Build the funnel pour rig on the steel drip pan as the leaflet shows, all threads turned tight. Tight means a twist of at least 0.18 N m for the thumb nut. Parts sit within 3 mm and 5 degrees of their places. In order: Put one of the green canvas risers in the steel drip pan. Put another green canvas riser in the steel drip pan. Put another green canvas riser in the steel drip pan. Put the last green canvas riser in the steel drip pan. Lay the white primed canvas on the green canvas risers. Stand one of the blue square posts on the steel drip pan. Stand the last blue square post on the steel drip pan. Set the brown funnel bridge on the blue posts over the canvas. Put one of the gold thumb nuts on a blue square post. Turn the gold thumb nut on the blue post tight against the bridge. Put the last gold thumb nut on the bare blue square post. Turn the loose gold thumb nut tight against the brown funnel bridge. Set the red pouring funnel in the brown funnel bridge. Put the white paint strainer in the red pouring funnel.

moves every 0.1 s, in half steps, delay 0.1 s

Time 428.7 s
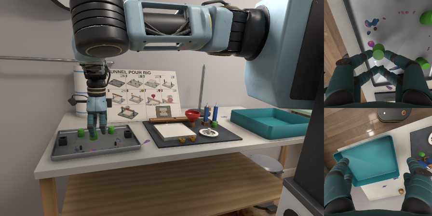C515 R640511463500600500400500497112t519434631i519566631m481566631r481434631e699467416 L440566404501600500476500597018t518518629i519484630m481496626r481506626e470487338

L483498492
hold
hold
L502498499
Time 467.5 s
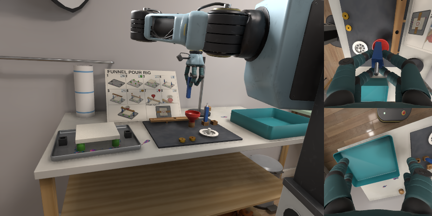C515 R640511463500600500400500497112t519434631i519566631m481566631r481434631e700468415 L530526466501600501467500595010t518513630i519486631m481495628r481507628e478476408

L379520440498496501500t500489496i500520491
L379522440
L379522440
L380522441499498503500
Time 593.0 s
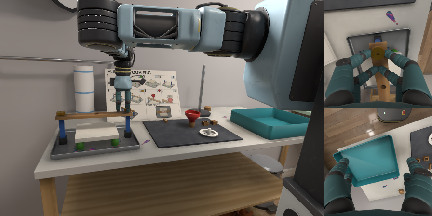C515 R640511463500600500400500497112t519434631i519566631m481566631r481434631e699469416 L460550432500600500524500403021t519519631i519481631m481494627r481508628e464484356

L504496494500476500500t500502500i500498500m500498500r500502500
L505496491500456500500t500504500i500496500m500496500r500504500
L508496488500428500500t500507499i500495499m500488501r500510501
L511498484500400500500t500505500i500496500m500486503r500512502e504506489
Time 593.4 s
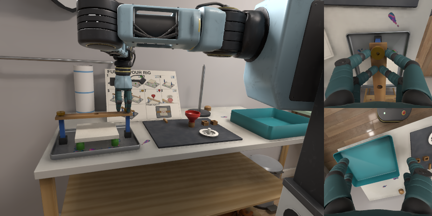C515 R640511463500600500400500497112t519434631i519566631m481566631r481434631e699469416 L460550431500600500547500412030t519523631i519477632m481490628r481512628e464484355

L515500485500380500500t500502500i500498500m500488503r500511502e503506488
L518500486500370500500m500492502r500508502e503508488
L521498488500368500500m500495501
L523498492500368500500
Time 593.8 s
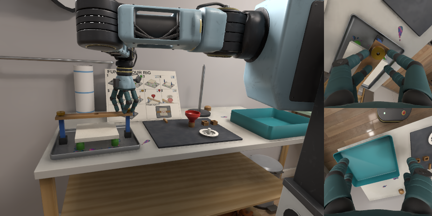C515 R640511463500600500400500497112t519434631i519566631m481566631r481434631e699469416 L463550428500600500591500459034t519525631i519475631m481478631r481522630e465485352

L523498498500368500500
L523498503500368500500
L522498506500368500500m500499500
L519498509500368500500r500501500e499502513
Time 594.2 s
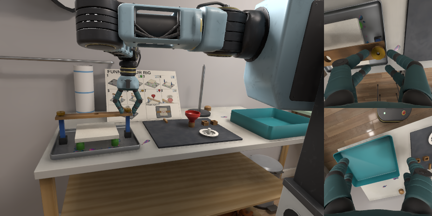C515 R640511463500600500400500497112t519434631i519566631m481566631r481434631e699469416 L467550429500600500588500548034t519525631i519475631m481476631r481524631e465484353

L516498512502368499500e498506514
L512498517502368499500e497506519
L510500517500366500500e496502521
L504498520500366500500e497500523
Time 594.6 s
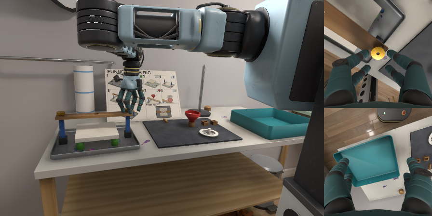C515 R640511463500600500400500497112t519434631i519566631m481566631r481434631e699469416 L469550431500600500535500594034t519525631i519475631m481476631r481524631e464485356

L502498519500368500500e497500523
L497498519500368500500
L492498517500368500500
L489498514500368500500
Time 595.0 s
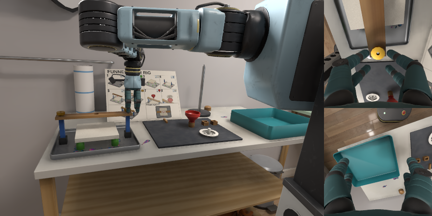C515 R640511463500600500400500497112t519434631i519566631m481566631r481434631e699469416 L469550435500600500455500590034t519525631i519475631m481476631r481525631e464485359

L485498511500368500500
L484498507500368500500
L481498506500368500500
L481500502500368500500
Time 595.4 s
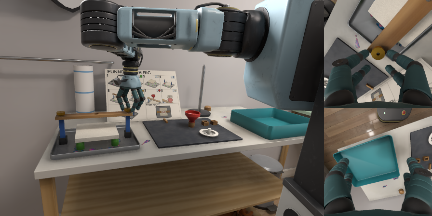C515 R640511463500600500400500497112t519434631i519566631m481566631r481434631e699469416 L466550437500600500404500529034t519525631i519475631m481476631r481525631e463484361

L481500495500368500500e502504499
L481498491500368500500e502504495
L484498489500378500500e503504492
L489498490500398500500e503504492
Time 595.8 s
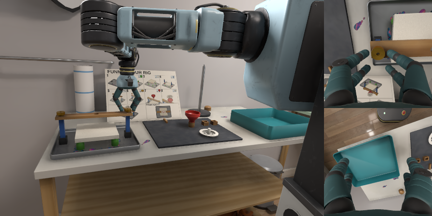C515 R640511463500600500400500497112t519434631i519566631m481566631r481434631e699469416 L462550437500600500413500450034t519525631i519475631m481476631r481525631e464484360

L493498490500428500500
hold
L500498496498486501500
hold
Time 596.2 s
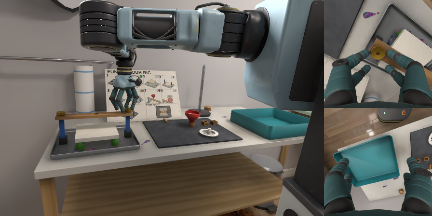C515 R640511463500600500400500497112t519434631i519566631m481566631r481434631e699469416 L461550436500600500440500420034t519525631i519475631m481476631r481525631e464485359

hold
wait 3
L502500499
hold
hold
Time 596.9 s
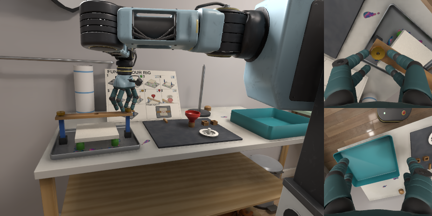C515 R640511463500600500400500497112t519434631i519566631m481566631r481434631e699469416 L461550436500600499441500420034t519525631i519475631m481476631r481525631e464485360

hold
L502498499503506501500t499494500i500506499m500504500r500495500
L502498499503510501500t499490500r500490500
L504498498500514500500t500495500i500506500m500504500r500495500
L504498498500516500500t501500500i500500501m500504500r500495500
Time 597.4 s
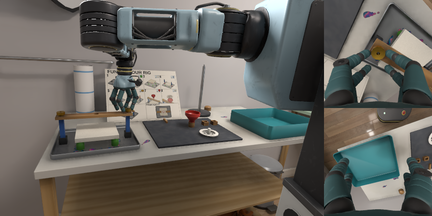C515 R640511463500600500400500497112t519434631i519566631m481566631r481434631e699469416 L461550436500600500437500423025t518519631i519478631m481479631r481518631e464485360

L504498500500516500500t500501500m500504500r500497500
L504500500500520500500i500500499m500504500
L505500502500536500500t500498500i500504499m500501500
L508498503500556500500t500494498i500509497m500505498r500495498
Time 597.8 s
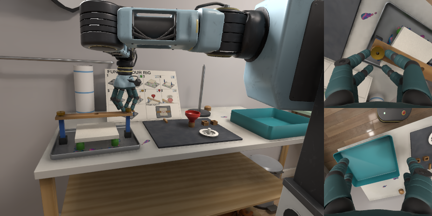C515 R640511463500600500400500497112t519434631i519566631m481566631r481434631e699469416 L461550436500600500427500432026t519520631i519478631m481483631r481515631e464485360

L513498505500586500500t500493498i500512497m500507498r500492497
L518498505500608500500t500493497i500512496m500508497r500492496
L521498504500624500500t500493498i500513496m500506498r500493497
L522498499500628500500t500492498i500514496m500505498r500495498
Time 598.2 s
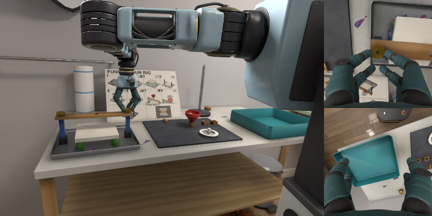C515 R640511463500600500400500497112t519434631i519566631m481566631r481434631e699469416 L464550437500600500401500486021t519518630i519480631m481490628r481508627e463484361

L522498495500630500500i500514495
L522498490500630500500e501502493
L520498487502630499500e502504490
L517498484500630500500e502504486
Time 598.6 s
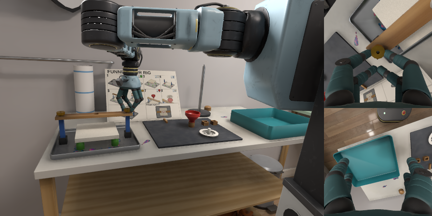C515 R640511463500600500400500497112t519434631i519566631m481566631r481434631e699469416 L467550437500600500415500553021t519518631i519481631m481492628r481506627e464484360

L512498482500630500500e504504485
L509498481500630500500
L506498478500630500500
L500500476500630500500
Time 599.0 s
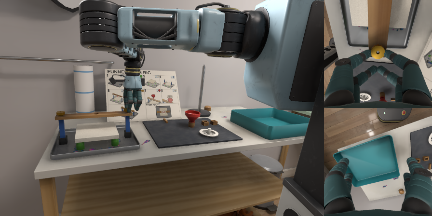C515 R640511463500600500400500497112t519434631i519566631m481566631r481434631e699469416 L469550434500600500480500598021t519518631i519481631m481492628r481506627e464485358

L496500476500630500500
L493498479500630500500e505500481
L489498481500630500500e504504483
L486498484500630500500e502504486
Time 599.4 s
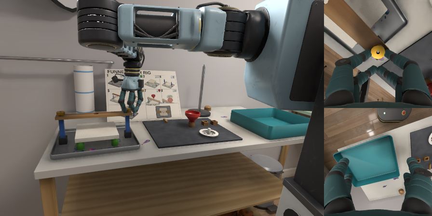C515 R640511463500600500400500497112t519434631i519566631m481566631r481434631e699469416 L468550430500600500556500583021t519518631i519481631m481492628r481506627e464484354

L484498488500630500500e502504490
L483500490500630500500
L482498495500630500500
L481498497501630502500
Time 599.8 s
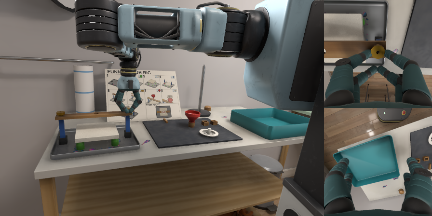C515 R640511463500600500400500497112t519434631i519566631m481566631r481434631e699469416 L465550428500600500599500517021t519518631i519481631m481492628r481506627e465485352

L481498502501630502500
L483498505500630500500
L485498511500630500500e500504515
L489498514500628500500
